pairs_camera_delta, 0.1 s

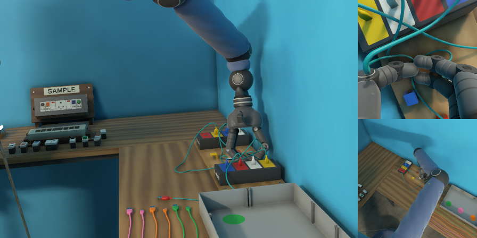R 217 139 1516, 8 100 -4, -93 9 35, 0, tips 0 -10 160, 15 3 161, -15 5 161. Base. Camera 537, -6 -97 -24

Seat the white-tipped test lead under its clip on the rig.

position x=+4 y=+1 z=-2 rotation rx=-0.2 ry=+0.1 rz=-0.4 grip=+1 thumb thumb_x=+0 thumb_y=+4 thumb_z=-3 index index_x=+0 index_y=-3 index_z=-1 middle middle_x=+0 middle_y=-3 middle_z=-1 | base forward=+0 left=+0 turn_left=+0.0
